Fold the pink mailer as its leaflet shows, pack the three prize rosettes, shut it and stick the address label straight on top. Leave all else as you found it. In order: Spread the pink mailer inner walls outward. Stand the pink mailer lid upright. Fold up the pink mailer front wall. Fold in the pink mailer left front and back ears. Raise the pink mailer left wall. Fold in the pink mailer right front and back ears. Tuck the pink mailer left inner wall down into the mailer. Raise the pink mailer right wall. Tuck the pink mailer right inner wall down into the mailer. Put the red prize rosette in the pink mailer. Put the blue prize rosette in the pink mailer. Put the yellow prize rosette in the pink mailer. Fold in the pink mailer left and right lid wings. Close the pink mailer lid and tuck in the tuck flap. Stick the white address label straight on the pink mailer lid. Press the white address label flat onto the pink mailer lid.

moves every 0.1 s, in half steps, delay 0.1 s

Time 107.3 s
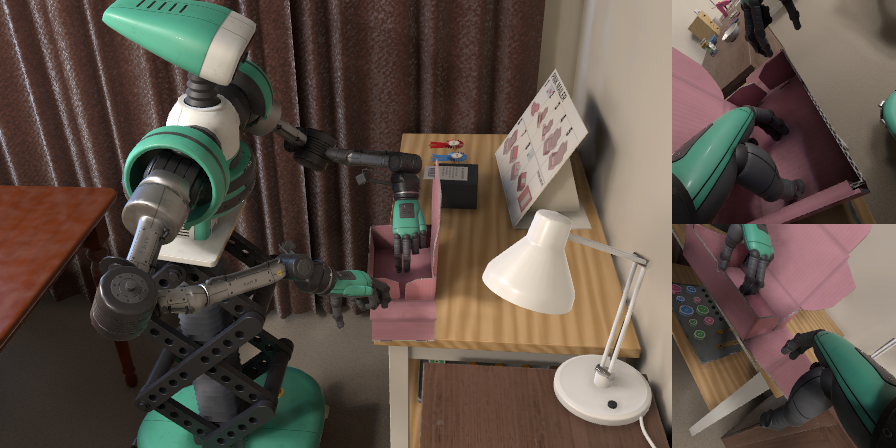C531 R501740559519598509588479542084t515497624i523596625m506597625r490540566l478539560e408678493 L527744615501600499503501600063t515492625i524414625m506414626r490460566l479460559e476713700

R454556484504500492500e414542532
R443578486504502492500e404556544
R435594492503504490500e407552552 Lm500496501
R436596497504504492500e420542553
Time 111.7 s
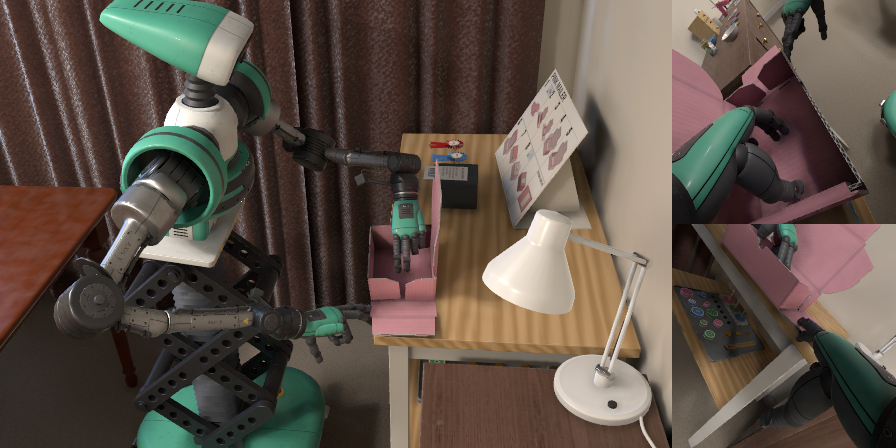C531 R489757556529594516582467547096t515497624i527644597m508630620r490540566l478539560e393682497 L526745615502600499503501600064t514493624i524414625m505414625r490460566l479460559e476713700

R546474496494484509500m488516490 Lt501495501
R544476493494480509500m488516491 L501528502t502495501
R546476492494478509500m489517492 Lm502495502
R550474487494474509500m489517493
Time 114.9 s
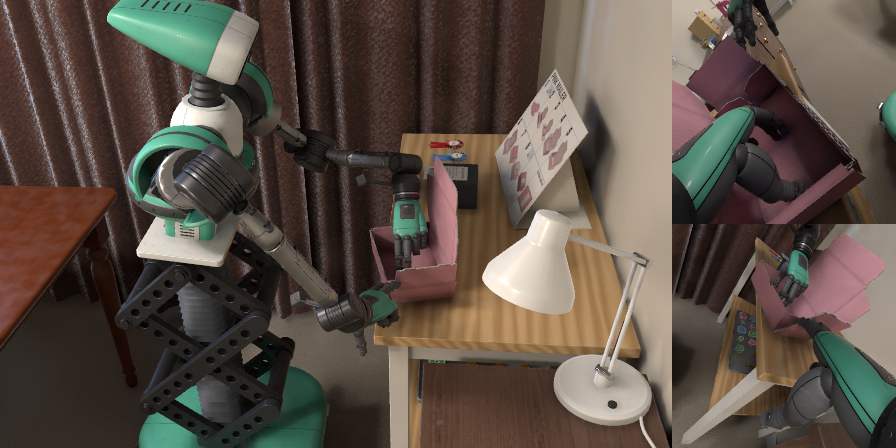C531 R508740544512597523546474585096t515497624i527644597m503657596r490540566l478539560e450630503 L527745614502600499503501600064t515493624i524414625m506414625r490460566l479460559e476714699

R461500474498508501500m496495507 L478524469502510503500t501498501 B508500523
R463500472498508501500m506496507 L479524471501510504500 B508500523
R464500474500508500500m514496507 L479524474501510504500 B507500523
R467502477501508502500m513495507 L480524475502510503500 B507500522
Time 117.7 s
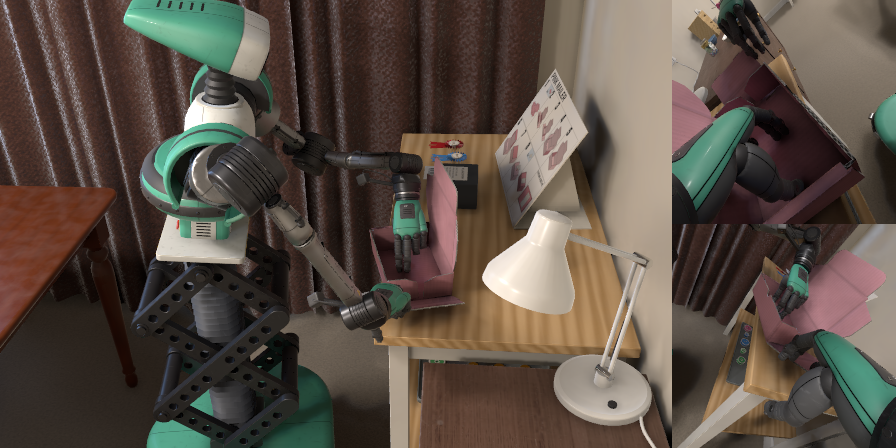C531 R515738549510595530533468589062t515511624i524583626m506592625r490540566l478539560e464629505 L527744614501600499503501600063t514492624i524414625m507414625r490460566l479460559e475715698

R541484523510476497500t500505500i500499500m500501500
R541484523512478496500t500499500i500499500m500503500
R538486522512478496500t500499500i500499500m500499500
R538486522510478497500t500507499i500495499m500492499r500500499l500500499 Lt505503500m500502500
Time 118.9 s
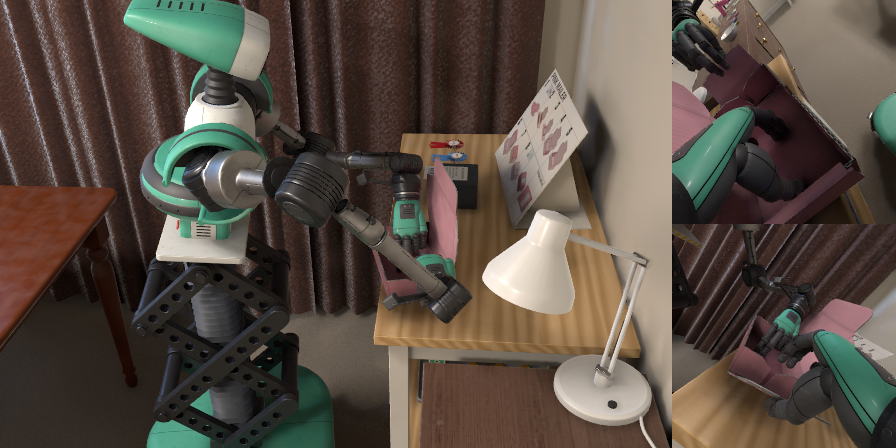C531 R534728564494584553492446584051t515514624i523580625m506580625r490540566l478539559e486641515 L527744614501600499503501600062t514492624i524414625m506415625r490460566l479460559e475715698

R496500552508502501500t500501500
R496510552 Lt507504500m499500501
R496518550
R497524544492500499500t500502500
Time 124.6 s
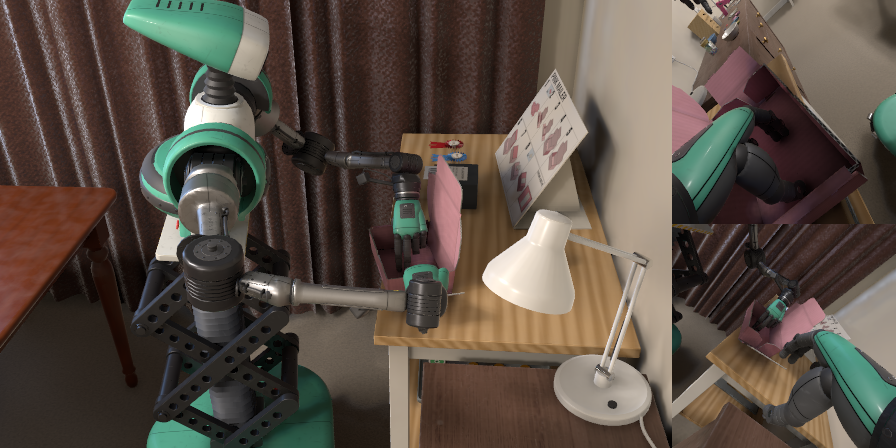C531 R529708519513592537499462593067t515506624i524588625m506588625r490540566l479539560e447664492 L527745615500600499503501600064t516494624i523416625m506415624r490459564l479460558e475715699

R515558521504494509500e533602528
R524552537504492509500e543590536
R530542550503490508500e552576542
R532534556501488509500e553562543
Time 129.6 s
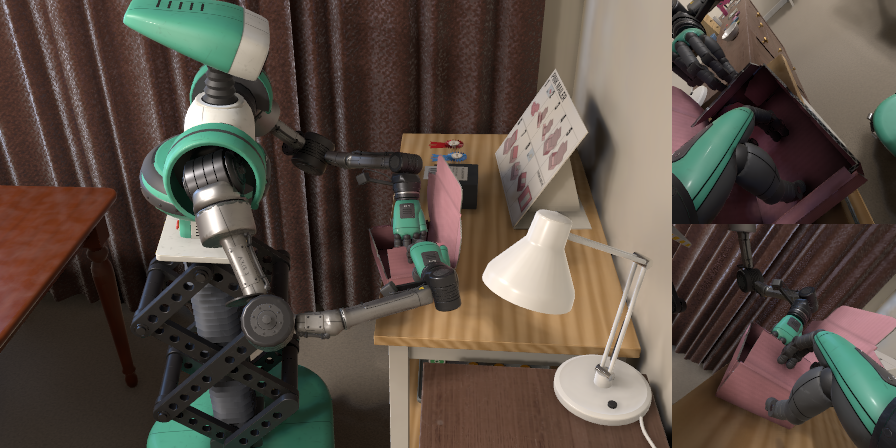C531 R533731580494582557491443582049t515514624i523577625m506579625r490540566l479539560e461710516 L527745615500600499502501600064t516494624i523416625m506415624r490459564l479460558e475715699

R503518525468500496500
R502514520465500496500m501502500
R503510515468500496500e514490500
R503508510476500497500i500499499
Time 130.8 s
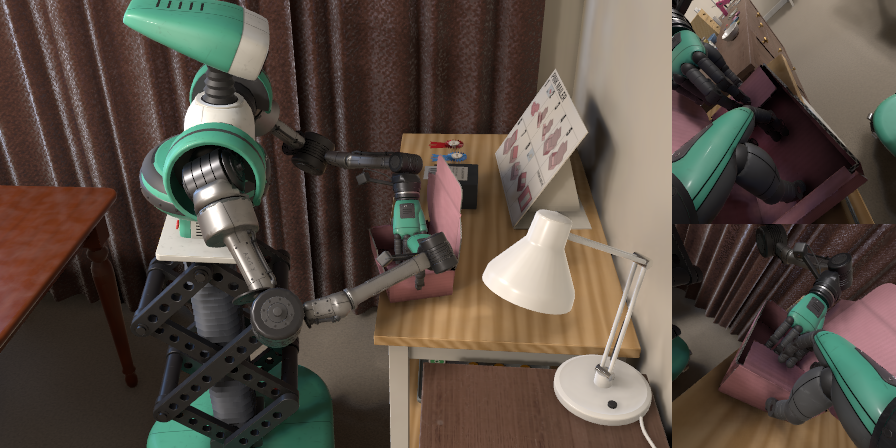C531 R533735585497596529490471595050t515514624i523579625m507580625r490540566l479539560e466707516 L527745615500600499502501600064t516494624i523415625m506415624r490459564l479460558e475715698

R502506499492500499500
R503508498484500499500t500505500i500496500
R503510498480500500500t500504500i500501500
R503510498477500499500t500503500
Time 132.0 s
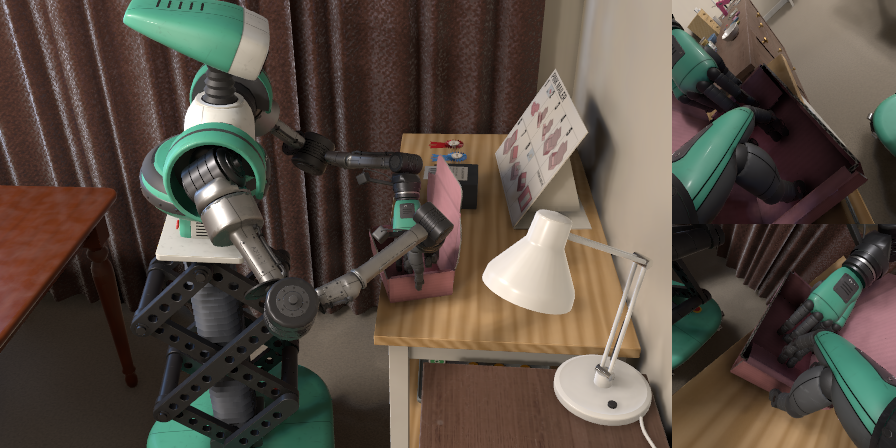C531 R533738583501600492489508599037t515527624i523578625m506581625r490540566l479539560e472702516 L527745615500600499503501600064t516494624i523415625m506415624r490459564l479460558e475715698

R502506499496500501500t500503500
Rt500503500
hold
R503502500t500502500
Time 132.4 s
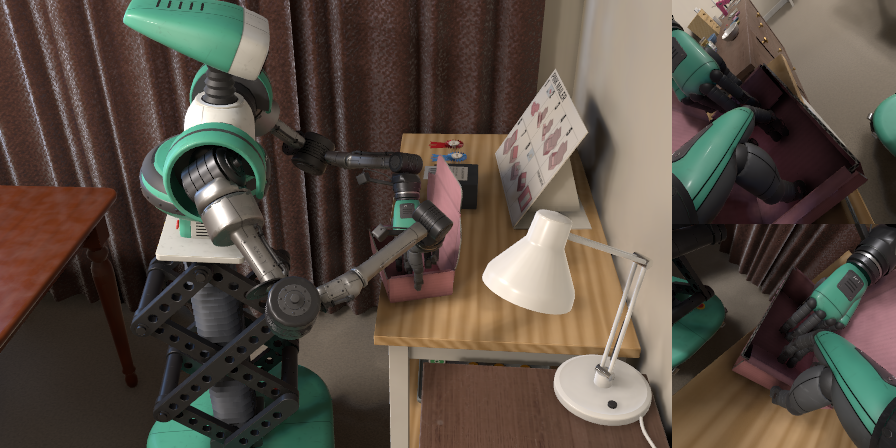C531 R533738583501599489489511599034t515530624i523578625m506581625r490540566l479539560e473702516 L527745615500600499503501600064t516494624i523415625m506415624r490459564l479460558e475715698

Rt500502500
Rt500498500
Rt500505498i500497500m500497499r500500499l500500499
Rr500500498l500500498
Ri500497500m500497500
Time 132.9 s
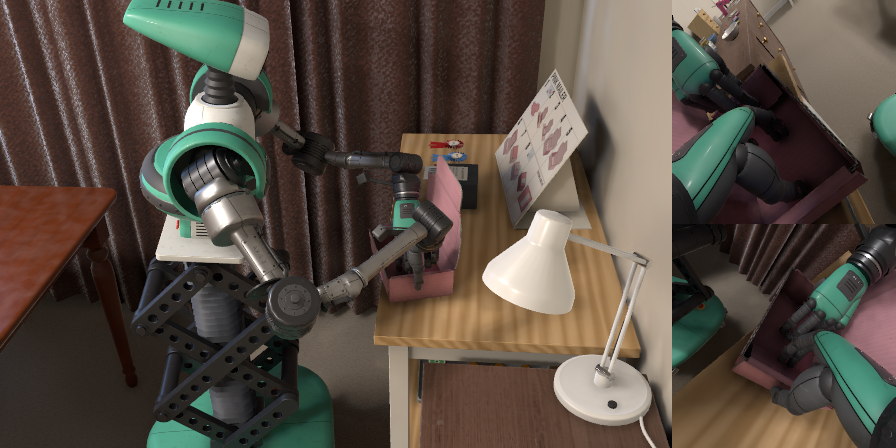C531 R533738583501599490489510599032t515531624i523577625m506580625r490540566l478539559e473702516 L527745615500600499503501600064t516494624i523415625m506415624r490459564l479460558e475715698

Rt501506499i500497500m500497500r500500498l501500498
Rt501507498i500497500 L498524504
Rt501508498i500496500m500497500r500501498
Rt501509497m500496499l500501499
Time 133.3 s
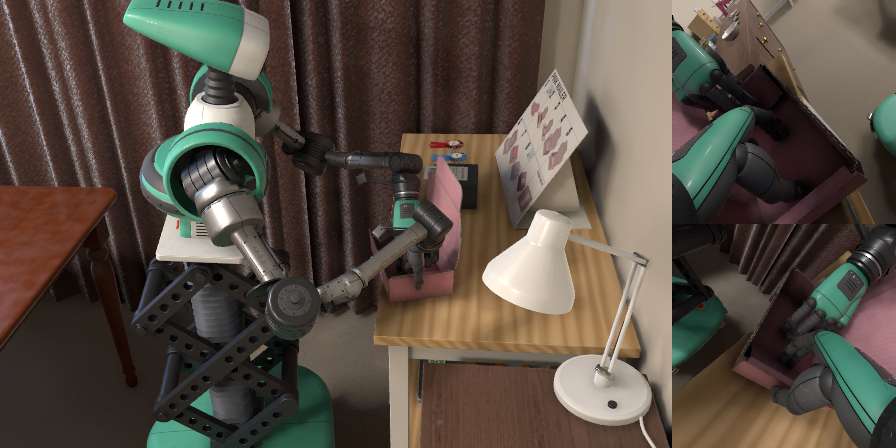C531 R533738583501599490489510599031t515532624i524576625m506578625r490540563l479539557e473702516 L527745615500600499503501600064t516494624i523415625m506415624r490459564l479460558e475715699

Rt501510497i500495499m500495499
R502500499t501511497i499494499r499500499l500500499
R502500499502500499500t501512496m500496499l500500499
R502498499t501513496i499494499m500496499r500500499
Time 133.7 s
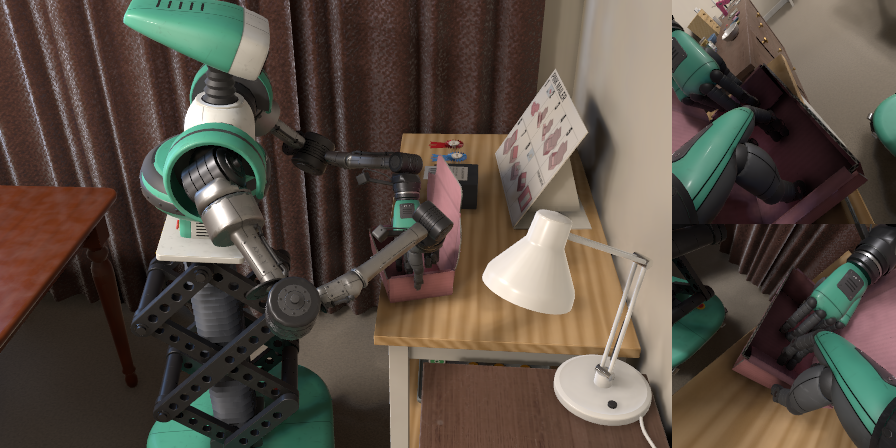C531 R533738583501599490489510599027t515533623i523574625m506576624r490541562l479540556e473702516 L527745615500600499503501600064t516494624i523416625m506415624r490459564l479460558e475715699

R504498499503500500500t501514496i500494499m500495499
R504498499503500500500t502514495i500493499r500501499l500500499
R503498500503500500500t502516495i500493499m500495499
R502498499504500499500t501517494i499493499m500494499
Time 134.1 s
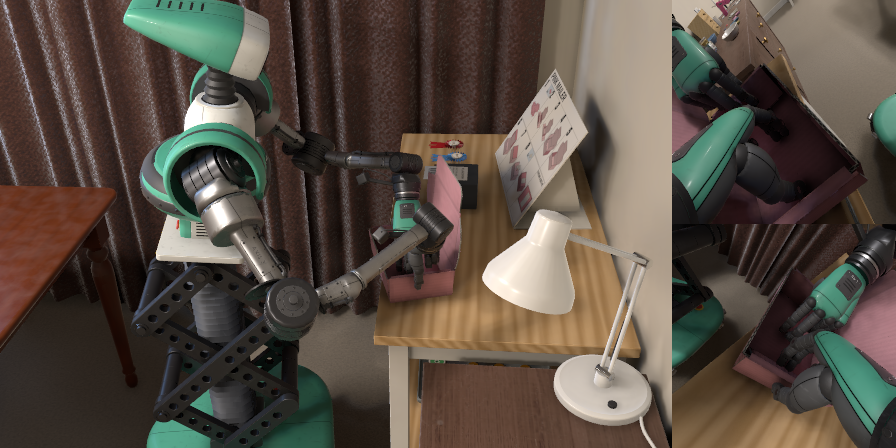C531 R533738582501600492489509599022t516535623i524572625m506573624r490541561l478540555e472702516 L527745615500600499503501600064t516495624i523416625m506415624r490459564l479460558e475715699

R502496499506500501500t501518494i499492499r500500499
R502496499508500501500t501519493i499491498m500494499
R503494498511500502500t502519493i499491498m500494499r500500499l501501499
R503494498516500501500t502521492i499491498m500493499
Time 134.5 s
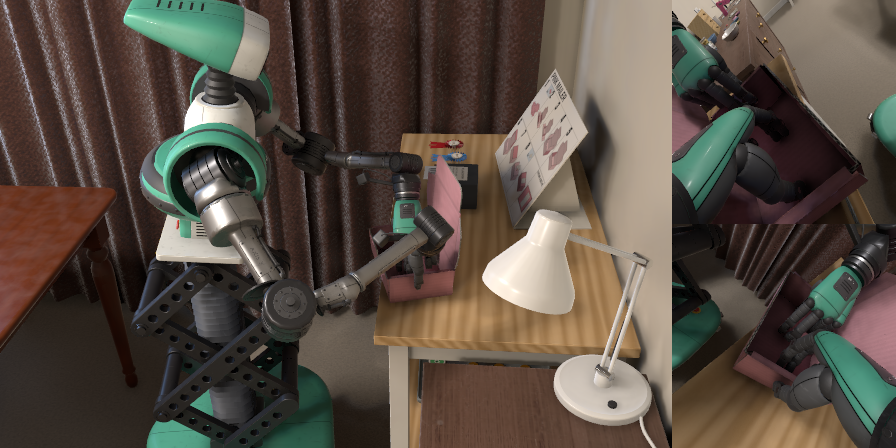C531 R533738582501600496489504599016t515538623i523569624m506570624r490541560l478540555e471702515 L527745615500600499503501600064t516495624i523416625m506416624r490459564l479460558e475715699

R503494498518500502500t502521491i499491498m500493498
R503492498521500502500t502522490i499490497m500493497r500500499l500500499
R503492498522500504500t503523489i499489497m500492497
R505492497524500503500t503524489r500501499
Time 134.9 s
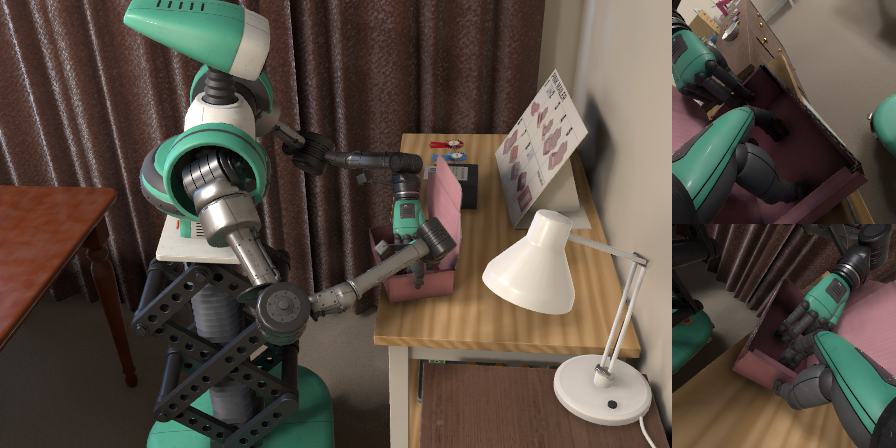C531 R533738581499600508489492599011t515540623i523566624m506567624r490542559l478541553e468703514 L527745615500600499503501600064t516495624i523416625m506416624r490459564l479460558e475715699

R504490495524500503500t503525488i499489497m499492497 L498524504
R502490496521500502500t503527487m499492497
R503490498518500502500t503527487i499488496m499491497r500500499 L498524504
R504492499513500501500t504527487i499487496m500490497l500501499
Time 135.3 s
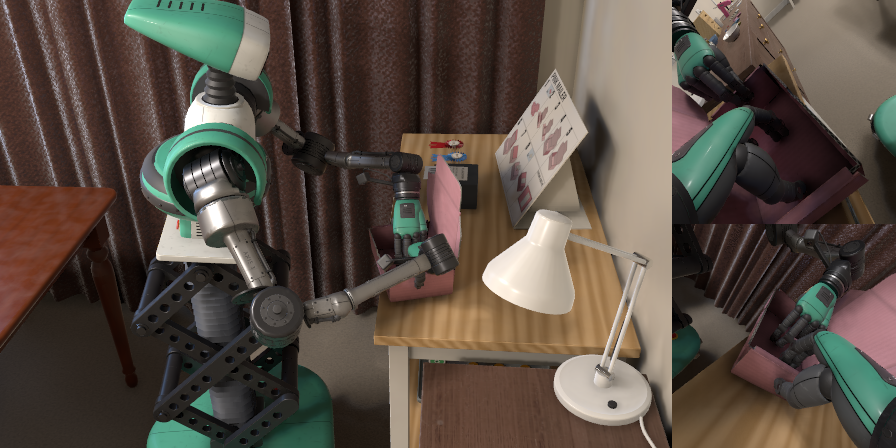C531 R533738580498597523489477597008t515542623i523565624m506566624r490542558l478541553e466704513 L527744615500600498503502600064t516495624i523416625m506416624r490459564l479460558e475715699

R503492500t504528486i499486496m500489496 L498524504
Rt504528485i498486495m500489495
R502492503503500500500t504529484i498486495m499489495r500501499
R502492503t504530483i498485494m499488495
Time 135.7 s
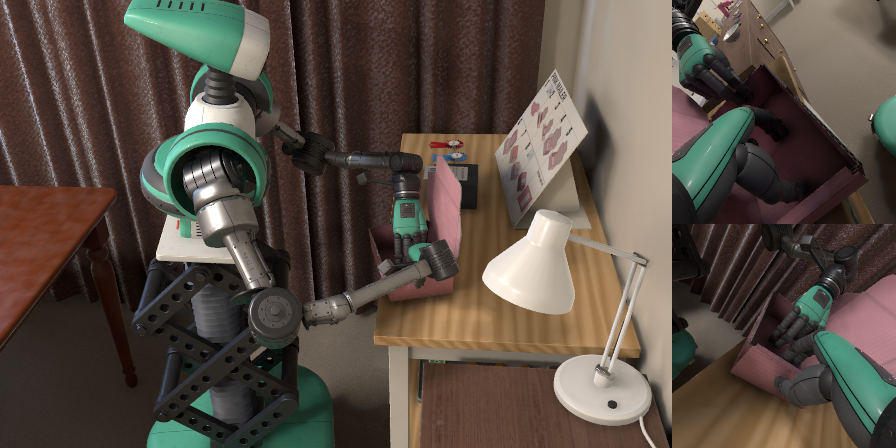C531 R533738580497597526489474596004t515544622i523563624m506564624r490542558l478542552e465705513 L527744615500600498503502600064t516495624i523416625m506416624r490459564l479460558e475715699

R502492503500500500500t504528485i499486495m499489496l500500499
R502500506486500498500t503522489i499490496m500493497r499500499
R501510509473500497500t502518493i499493498m500495498
R500514510463500497500t501514495i499495499m500497499 L498522504
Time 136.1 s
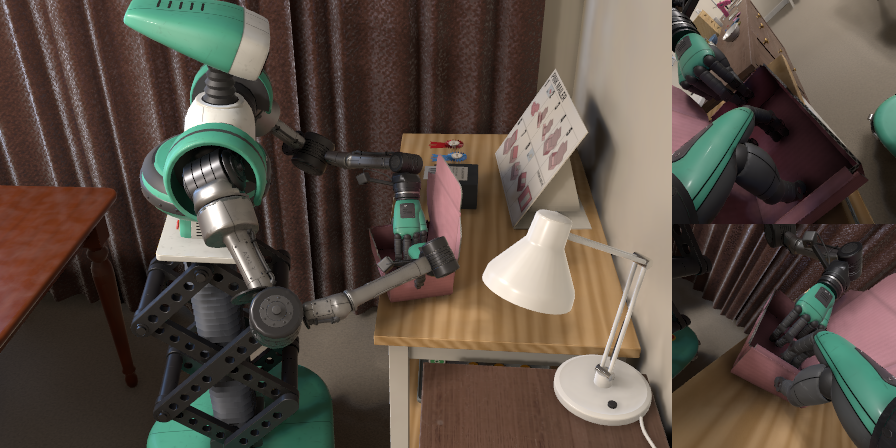C531 R533738580498598520489479597004t515544623i523562624m506564624r490543556l478542551e465704513 L527745615500600499502501600064t516495624i523416625m506416624r490459564l479460558e475715699

R500518510463500497500t501512496i500496499m500499500
R500518507476500497500t501510496i500497499
Rt501509497m501500500 L500524503
Rt501508497i500498500
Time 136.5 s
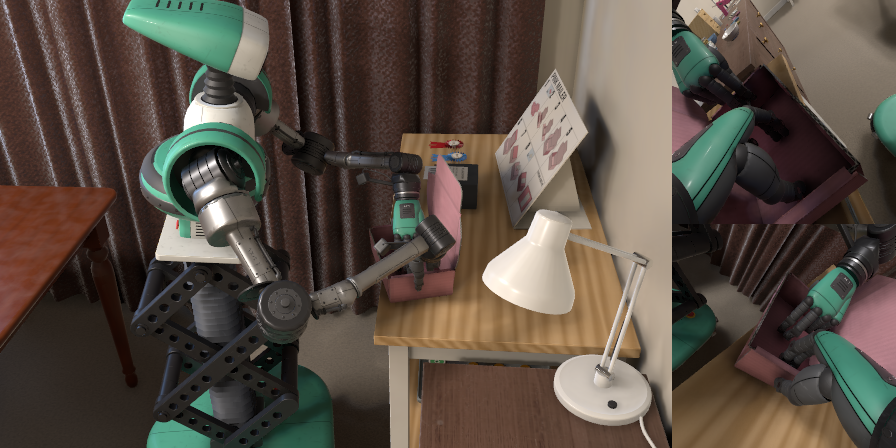C531 R533739580501600501489499599005t515543623i523563624m506564624r489543556l478542551e469702514 L527745615500600499502501600064t516495624i523416625m506415624r490459564l479460558e475715699

R501512502t501507497i500499500m500501500
hold
R502508503t502513495i499496498m499498499 L498508504
R501504502t502516494i499493498m500494498 L498480504
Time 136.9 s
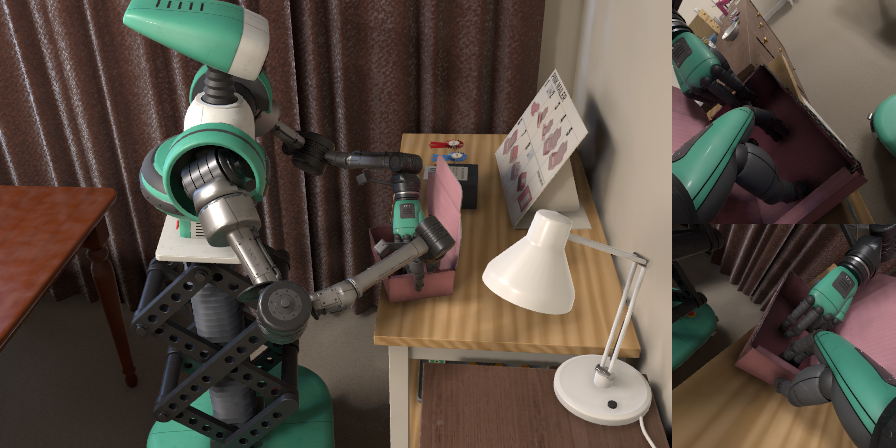C531 R533740580501600501489499599006t515543623i524563624m506565624r489543556l478542551e469702514 L527745615500600499502501600064t516495624i523416625m506415624r490459564l479460558e475715698

R501500502498500501500m500494498 L500456503
L501438502t499500500r500500502l500500501
R498500501i499491498m499493498 L502442503500496500500i500499500
R500498500t502515494 L505448507498486501500
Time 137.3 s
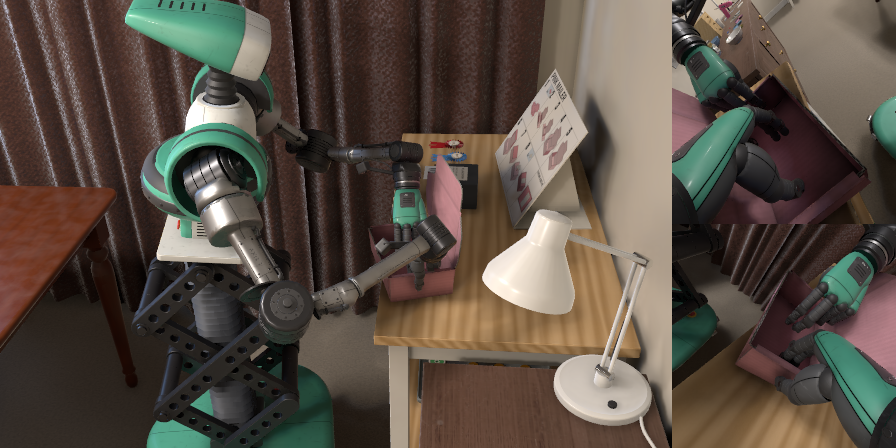C531 R534740581500600501489499599005t515545623i524564625m506565624r489543556l478542551e469702514 L527736616500600499502501600062t515492624i523415625m506415625r490459565l479460559e477713699

R500498500i498491497m500492497 L509446513498476501500
R500498500 L511438522498470501500
L511440536497468500500
R500496500 L512454558497470500500
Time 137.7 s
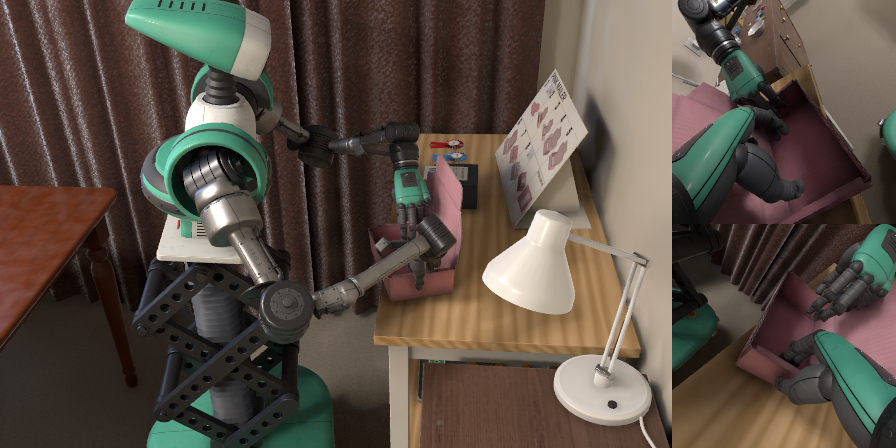C531 R534739581500600500489500599004t515545623i523564625m507565624r489543556l478542551e470702514 L529724619500600498485502599063t515492624i523414625m506415625r490459566l479460559e478711701

R502498506500502500500 L512472582500474500500
R507498520500506500500 L511486601501478502500
R513500535500512500500 L510492611501482502500
R519498548500518500500 L510496613501482502500
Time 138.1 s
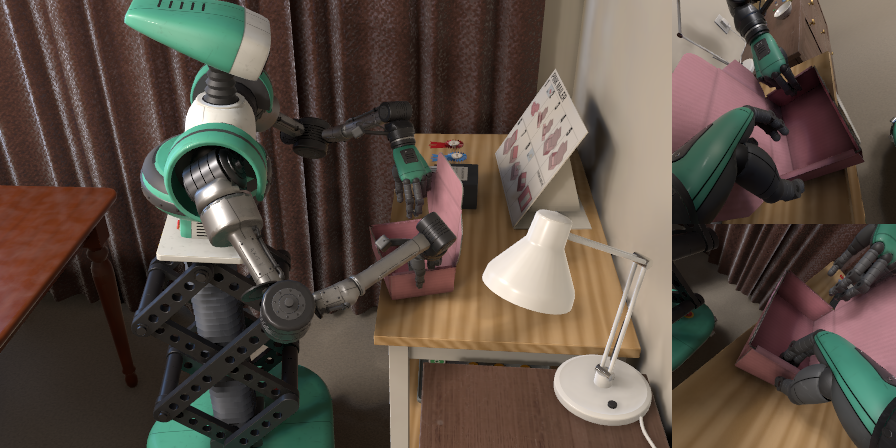C531 R534739583500600500492500600004t515545623i523564625m507565624r489543556l478542551e470702515 L531719636500600497468503595063t515492624i523414625m506415625r490459566l479460559e473709711

R521498554500520500500 L511496612503482500500
R522498555500522500500 L511496612503480500500
R521500554500522500500e517520534 L510496613501482502500
R522500555502522499500 L510496613501482502500
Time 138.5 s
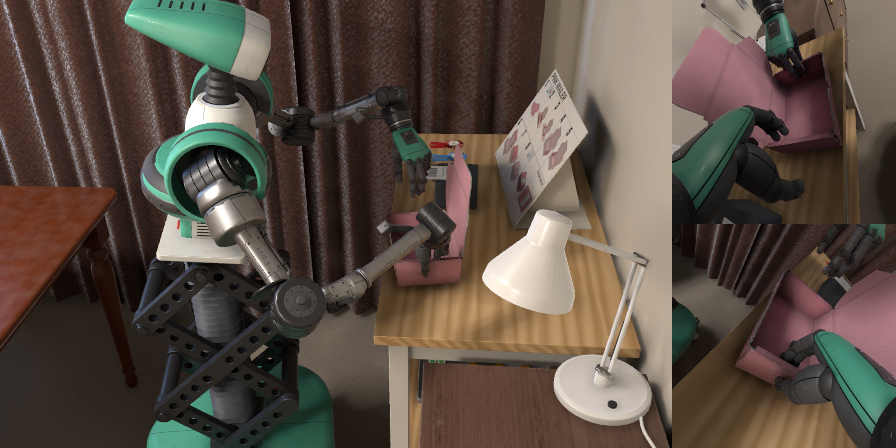C531 R539739593500600500506500600004t515545623i523563625m507565624r489543556l478542551e474705520 L534718658500600498456502590063t515492624i523414625m506415625r490459566l479460559e464706723

R519500550502518499500 L510496613503482500500
R516500543500516500500 L510494611503480500500
R511500526500512500500t503515493i499490497m499491496 L509494602503482500500
R505500514 L507496586501486502500
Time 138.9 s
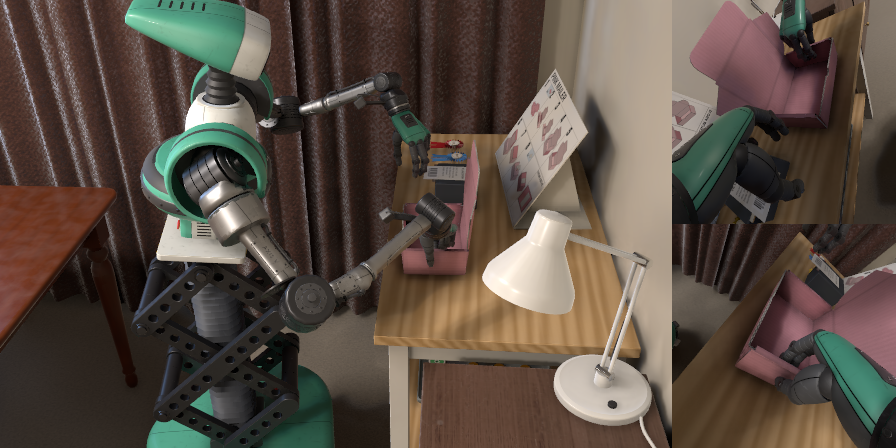C531 R543739603500600500518500598004t515545623i523563625m507565624r489543556l478542551e478708526 L536718681500600499444501583063t515492624i523414625m506415625r490459566l479460559e454701732

L505498558501490502500
L501498526
hold
hold
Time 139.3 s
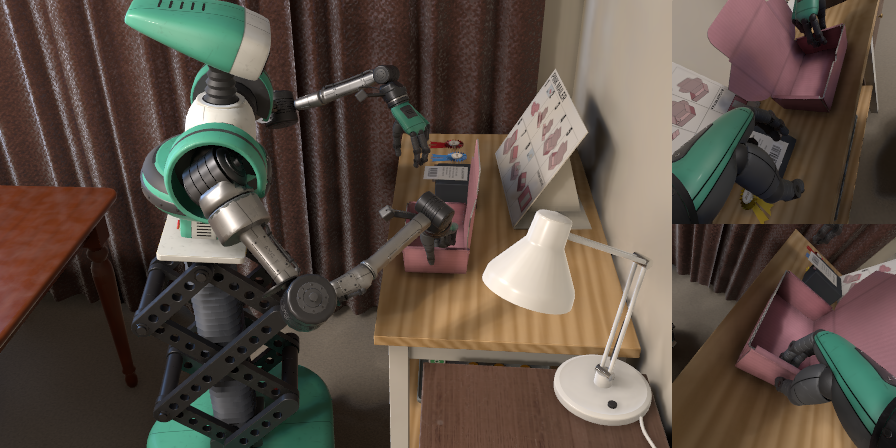C531 R543739604500600500520500598004t515544623i523563625m506565624r489543556l478542551e479708528 L537717691499600499440500580063t515492624i523414625m506415625r490459566l479460559e450698736

L500500500
R500498500 L500500500
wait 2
R497498500
Rt504515494i499491497
hold
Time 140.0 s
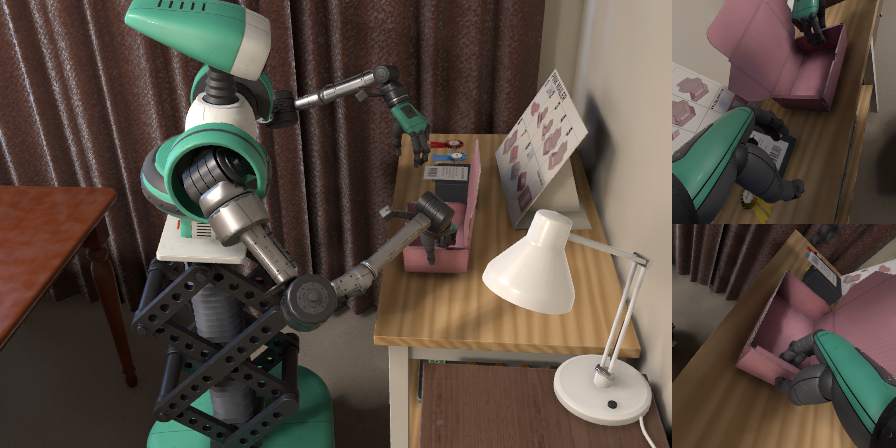C531 R543739604500600500520499598004t515544623i523563625m506565624r489543556l478542551e478708527 L537717691499600499440500580063t515492624i523414625m506415625r490459566l479460559e451698736

hold
Rt502511496i499493498m500493497 L500500524500496500500t500502500i500498500m500497500
Rt501504498i500498499m500498499 L503498552502490499500t500508500i500493500m500492500
Rt500499500i500501500m500501500 L504498581502484499500t500508500i500492500m500492500
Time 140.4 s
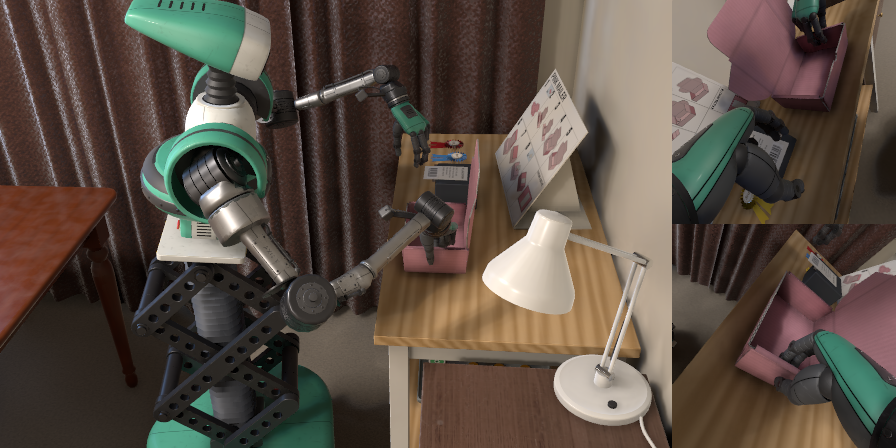C531 R543739604500600500520500598005t515544623i524563625m506565624r489543556l478542551e478708527 L537717692499600499439500579064t515493624i523413625m506414625r490459566l479460559e450697736

Rt500499500i500501500m500501500 L505498597500480500500e473488514
Rt500499500i500502500m500502500 L504500605500478500500
Rt500498500i500502500m500502500 L505500607502478499500
Rt500492500i500506500m500506500r500499501l500499501 L506504604502478499500
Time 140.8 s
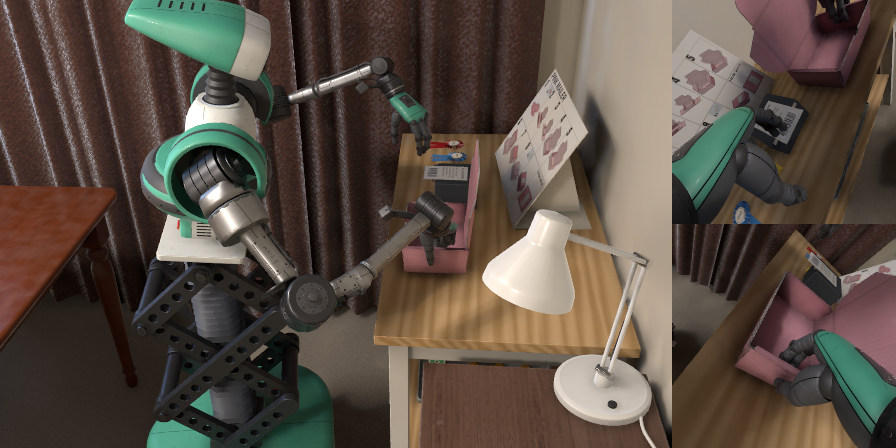C531 R543739604500600501520499598009t515542624i524565625m506567624r489543556l478542551e478708527 L538717711499600499429500571079t515500624i523406625m506406625r490459566l479460559e445695739

R500494500t500484501i500508501m500508501r500498504l500500503 L506508604502480499500
R500472500t500485501i500505501m500505501r500499503l501498505 L506514604500480500500
R499446498i500501500m500501500r500499507l501499503 L508516605500480500500
R495424489t500496500i500498500m500498500l501498503 L508516605502480499500
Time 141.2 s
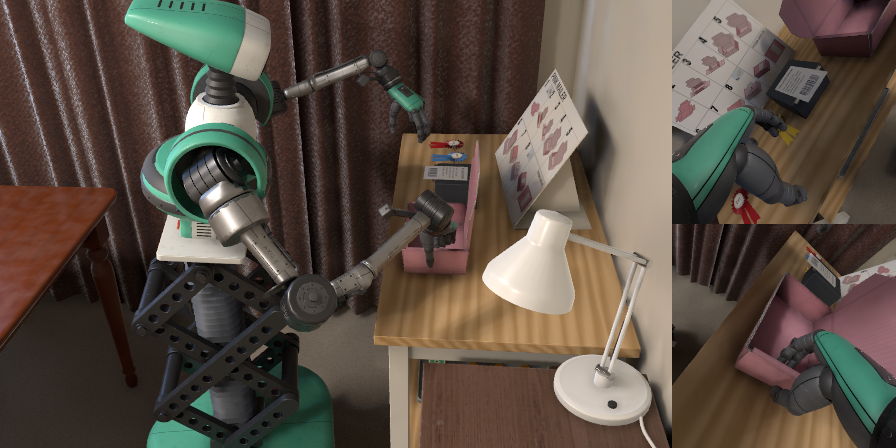C531 R543737604500600501520499598030t515528624i524573626m507574625r490541559l478541554e479707527 L540719732500600499420500560079t515500624i523406625m506406625r490459566l479460559e442692741

R485418476502500499500i500497500m500496500r500499505l501499503 L506516601503482500500
R469436446504502499500t500499500r500500502 L504514588503484500500
R453462421509504499500l500500502 L503512566503486500500
R442482401509504499500 L501506536
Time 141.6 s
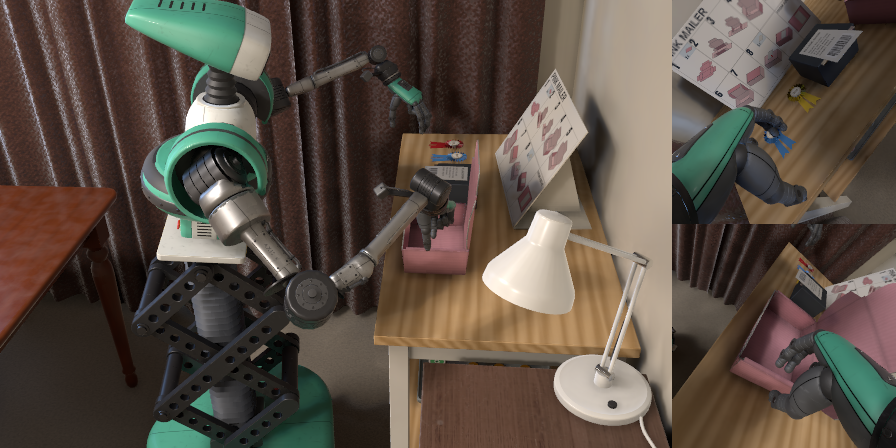C531 R540722599501600502520498598031t515524624i524570625m507571625r490540566l479539558e479703522 L541723752500600499413500549079t515500624i523406625m506406625r490459566l479460559e445691741

R439486398509504499500 L499500513
R438486397510504500500
R441486400510504500500e388438425 L500500500
R444486407509502499500e392454449
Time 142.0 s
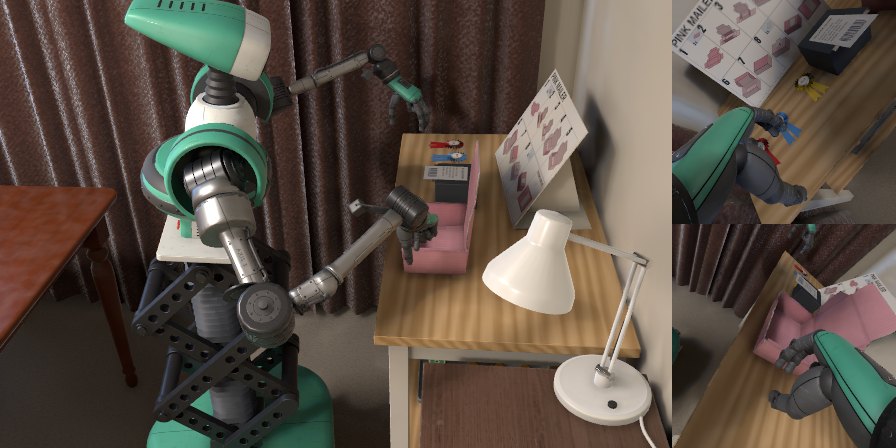C531 R528718579503600509523491597030t515524624i524570625m506570625r490540566l478539559e459696505 L542723757500600500411500546079t515500624i523406625m506406625r490459566l479460559e446690741

R448488414509502499500e402502484
R453492421507502500500e416534506
R458494427506504501500
R470494448
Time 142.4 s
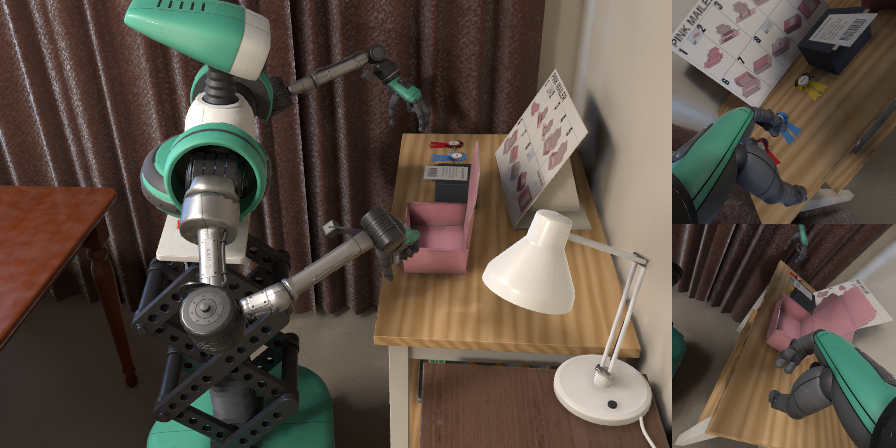C531 R518716563505599516525484595031t515524624i524570625m506570625r490540566l478539559e439694500 L542724757500600500411500546079t515500624i523406625m506406625r490459566l479460559e446690741

R486498473
hold
hold
hold
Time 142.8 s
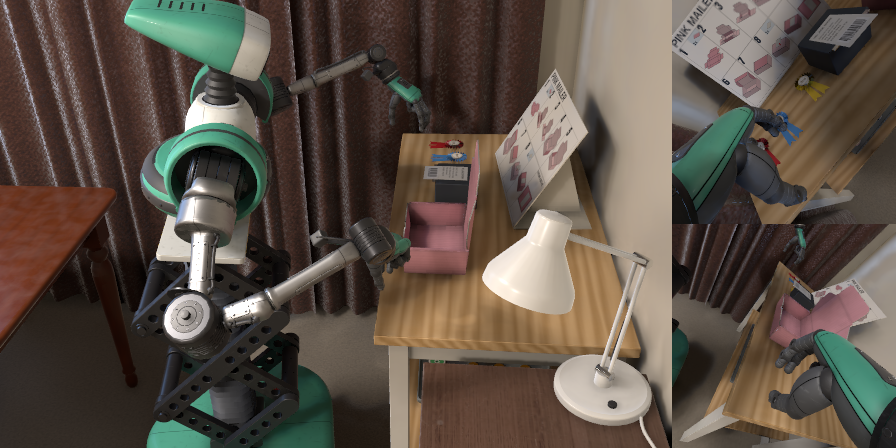C531 R514715556505598517526483595031t515524624i524570625m506570625r490540566l478539559e433697501 L542723757500600500411500546079t515500624i523406625m506406625r490459566l479460559e446690741

hold
hold
B501504497
B505516489
B511531479
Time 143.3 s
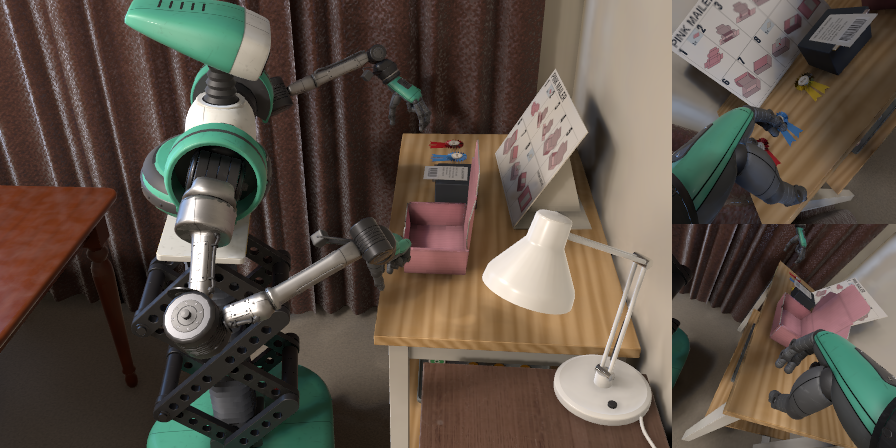C531 R514715556505599516526483595031t515524624i524570625m506570625r490540566l478539559e433697501 L542723757500600501411499546079t515500624i523406625m506406625r490459566l479460559e446690741

R501498509 B516545470
B519553464
B520556461
B519553463
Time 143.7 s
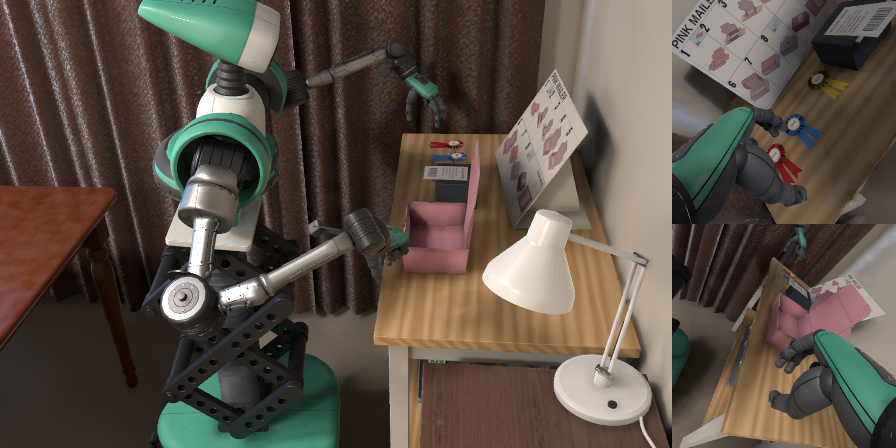C531 R514715565506599516533483593031t515524624i524570625m506570625r490540566l478539559e429697517 L557723764500600501415499553079t515500624i523406625m506406625r490459566l479460559e460690755

B516545469
B511533477
B506517488
hold
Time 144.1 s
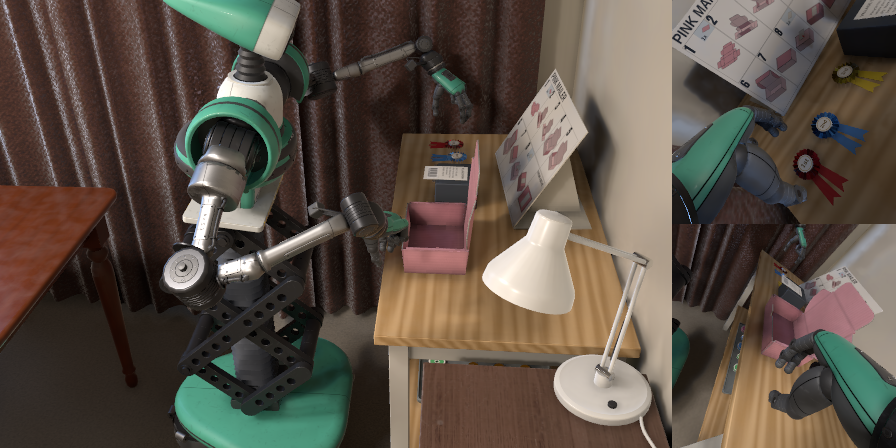C531 R515715577507599515541483589031t515524624i524570625m506570625r490540566l478539559e426697535 L576724770500600500420499560079t515500624i523406625m506406625r490459566l479460559e478690770

hold
hold
hold
hold
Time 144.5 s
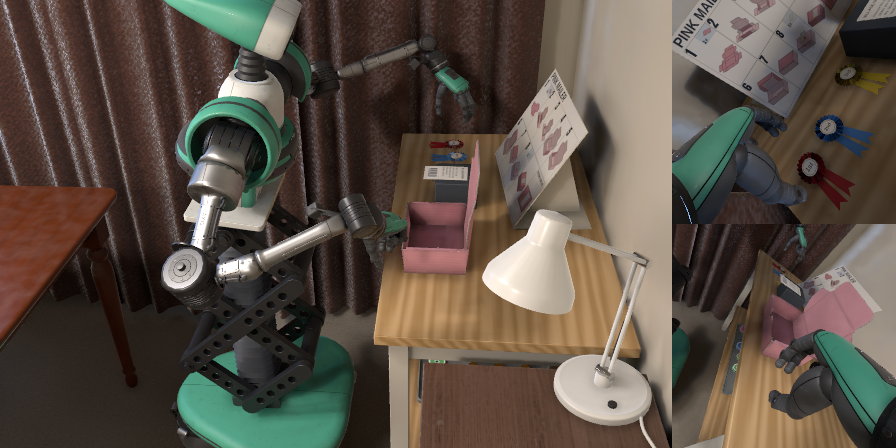C531 R514715576508598516542483589031t515524624i524570625m506570625r490540566l478539559e426697537 L576723769500600501421499561079t515500624i523406625m506406625r490459566l479460559e479690771

hold
hold
hold
hold
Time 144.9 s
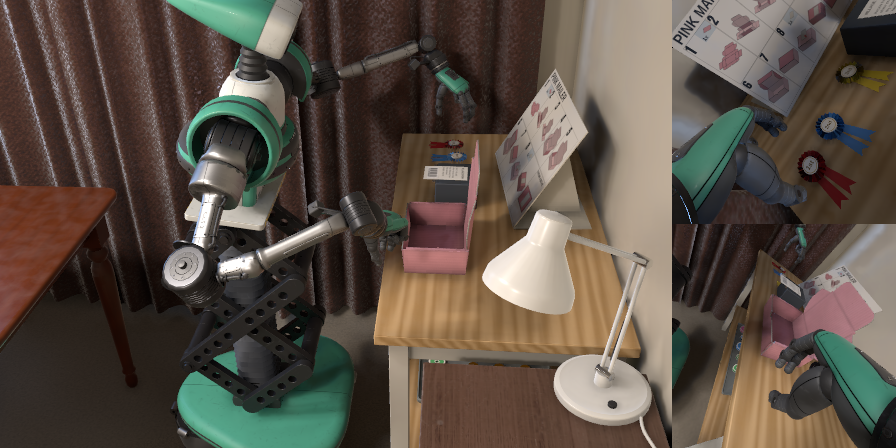C531 R515715577507599515542483589031t515524624i524570625m506570625r490540566l478539559e426697537 L577724770500600501420499561079t515500624i523406625m506406625r490459566l479460559e479690771

hold
L502528503
L506558505
L506582505
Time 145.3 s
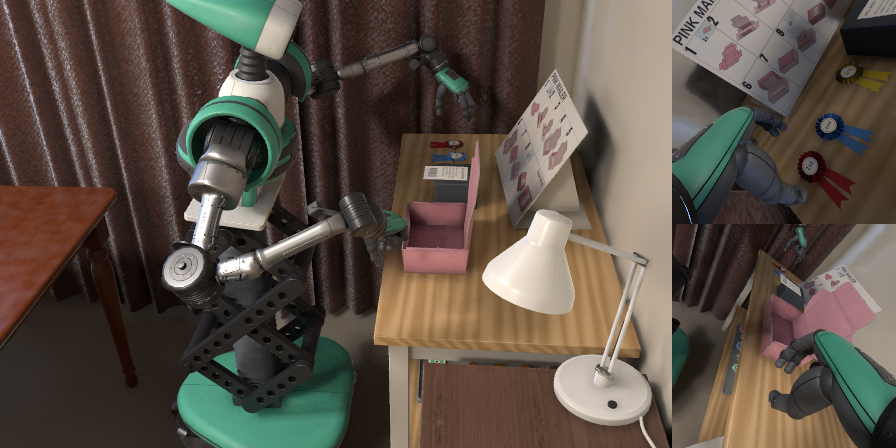C531 R515715577507599515542483589031t515524624i524570625m506570625r490540566l478539559e426697537 L577725770500600501420500561079t515500624i523406625m506406625r490459566l479460559e479691771

L506584505
L503570505
L502546503499500498500
L500520500
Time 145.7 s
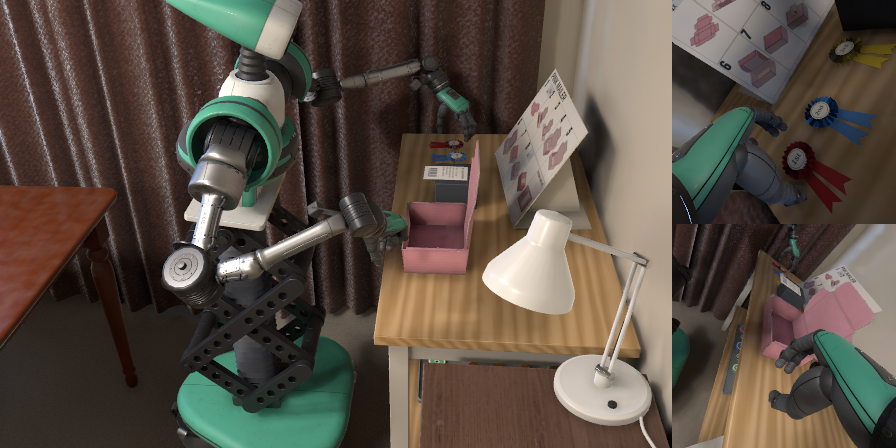C531 R515715577507599515542483589031t515524624i524570625m506570625r490540566l478539559e426697537 L578741771500600500421499561079t515500624i523406625m506406625r490459566l479460559e481696767

hold
hold
L500500500
hold
